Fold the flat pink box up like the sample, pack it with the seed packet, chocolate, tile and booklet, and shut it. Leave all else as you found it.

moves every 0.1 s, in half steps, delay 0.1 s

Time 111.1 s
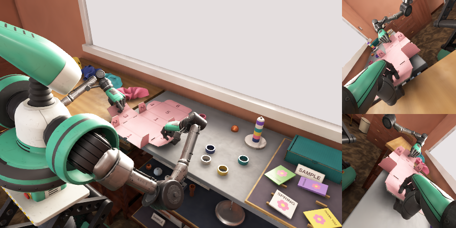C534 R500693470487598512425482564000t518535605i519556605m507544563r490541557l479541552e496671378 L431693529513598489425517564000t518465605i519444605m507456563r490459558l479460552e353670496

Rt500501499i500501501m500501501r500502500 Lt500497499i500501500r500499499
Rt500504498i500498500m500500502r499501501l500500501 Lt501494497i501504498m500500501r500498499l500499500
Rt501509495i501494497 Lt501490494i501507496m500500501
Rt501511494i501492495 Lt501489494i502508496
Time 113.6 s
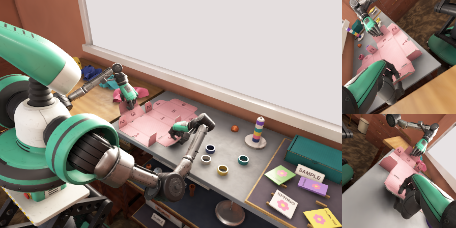C534 R509696474485598513425480564000t518536606i519554605m507545563r490543556l478541551e498669384 L444685530480596519427472563000t518463605i520447605m506455563r490457556l478458551e370659504

Rt501512492 L524490477523500529500e533462514
L519496483518498521500i500505497e525468512
L510500490508498511500
L505504496
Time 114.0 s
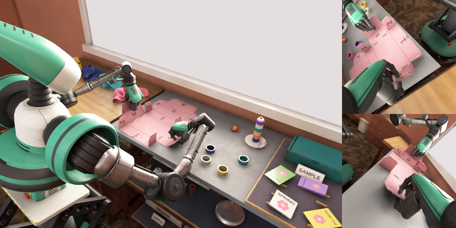C534 R509696474485598513425480564000t518536606i519554605m507545563r490543556l478541551e497669384 L447682527464588532433452557000t518463606i519447605m507455563r490457556l478458551e375653506

L502506497500500500500
hold
hold
L491512509488500489500
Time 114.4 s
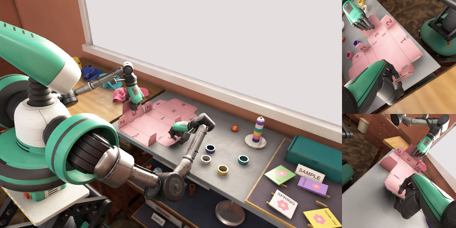C534 R508696474485598513425480564000t518536606i519554605m507545563r490543556l478541551e497669384 L447682527464587532433451557000t518463606i519447605m507455563r490457556l478458551e376653506

L479518518479500477500
L470526525474500472500t502487493
L472532526475500470500
L474536522474500469500
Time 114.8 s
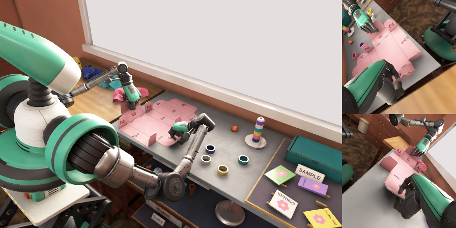C534 R508696474485598513425480564000t518536606i519554605m507545563r490543556l478541551e497669384 L444685530478595520428470563000t518463606i519447605m507455563r490457556l478458551e366658505

R499500502499500497500 L478536520477498471500
R495490502493502492500 L486526513485498482500
R491478504485502485500
R489470508482502479500
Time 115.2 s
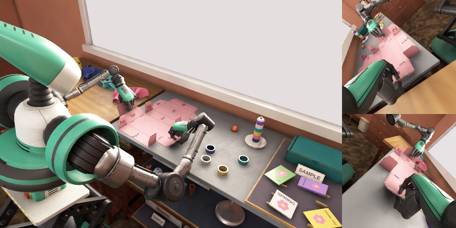C534 R508695474488599510425484565000t518537606i519554605m507545563r490543556l478541551e498668384 L441691533494600506424491565000t518463606i519446605m507455563r490457556l478458551e361661503

R487470511480500475500
R483470514476500473500
R481470517474500472500
R479474518473500471500
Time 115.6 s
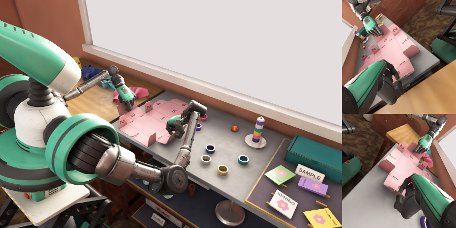C534 R506689476506600495425508565000t518537605i519554605m507545563r490543556l478541551e501663391 L441691533494600506424491565000t518463606i519446605m507455563r490457556l478458551e361661503

R479476518474500469500
R478478520474500469500
R477482521474500472500
R479486518479500477500
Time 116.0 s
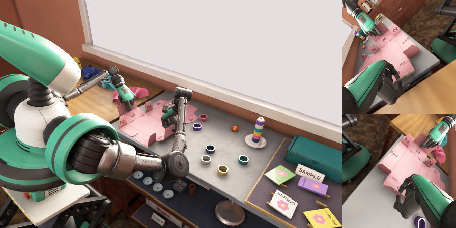C534 R503684478527594477429535561000t518537605i519553605m507545563r490543556l478541551e501657402 L441691533494600506424491565000t518463606i519446605m507455563r490457556l478458551e361661503

R483492514484500480500e502468533
R486496513485500482500e509462525
R490498510485502485500e507462524
R492500507491502491500
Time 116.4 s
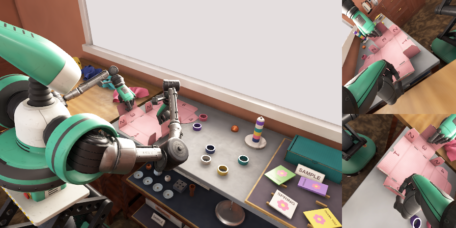C534 R500682481541584465436554555000t518537605i519553605m507545563r490543556l478541551e502650408 L441691533494600507424491565000t518463605i519446605m507455563r490457556l478458551e361661504

R496500503499500497500
R505504496507500508500
R513508489512500516500
R517512486515500518500
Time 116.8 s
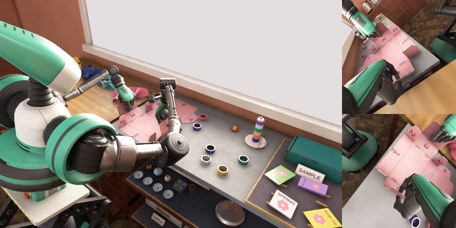C534 R500682481539586466435552556000t518537605i519553605m507545563r490543556l478541551e503650406 L441691533494600506424491565000t518463605i519446605m507455563r490457556l478458551e361661503

R517512486517500519500
R519518483520500525500
R523526479523500529500
R524530477523500529500
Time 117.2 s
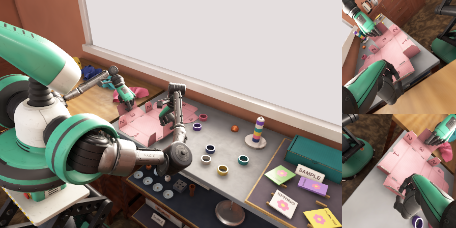C534 R504685478523595480428531562000t518537605i519553605m507545563r490543556l478541551e505655396 L441691533494600506424491565000t518463605i519446605m507455563r490457556l478458551e361661503

R521530482522502526500t500509495i501495498 L500502500500500500500t501491495i501505499
R514520487517502519500t500503498i500498499 L498502499498500499500t500497498i500502499
R508510493511500513500t500499500i499500500 L497500501496500495500t500501500i500499500
R505502496509500509500t500499500i500501500 L497500501496500495500t500501500
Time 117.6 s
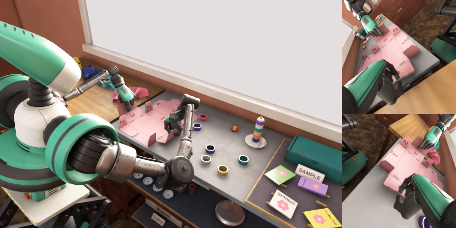C534 R506689475510599491425513565000t518536606i519553605m507545563r490543556l478541551e505659388 L441691533494600505424492565000t518464606i519446605m507455563r490457556l478458551e361661503

R505502496509500509500t500499500i500502501 L496498503494500494500t500501500i499497501
R505504496509500512500t500498501i500503501 L497500505492500493500t500502500i499497500
R506506494511500513500t500495500i499508501m500499502r500499501l500499501 L496500507491500491500t500505500i499493501m500501502r500501501l500501501
R506504494513502514500t498488499i497516501m500499505r500499504 L495500509492502489500t499511500i498486501m500501505r500500503
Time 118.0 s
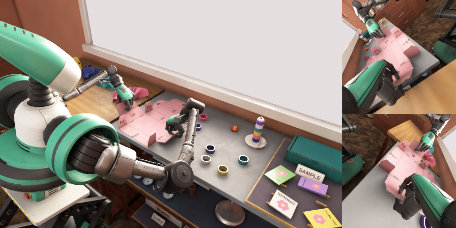C534 R507690475502600498424503565003t518533607i519556605m507545563r490543556l478541551e504661385 L440691533499600501424499565003t518466606i519443605m507455563r490457556l478459551e360662503

R507502492513502514500t498487499i497516501m500500506l501498505 L492498510491502488500t499511500i498486502m500500506r500502506l500501504
R513490489511500513500t499492500i498510502m500500506r500499507l501499504 L486488513490500490500i499491501m500500506r500501504l501501503
R518476485510500510500t500498500m500500506r500499505l501498504 L481476517491500491500m500500506r500503504l501501506
R519464483507500508500i500500501m500499505r500499504l501500504 L481464517493500492500m500501505r500502503
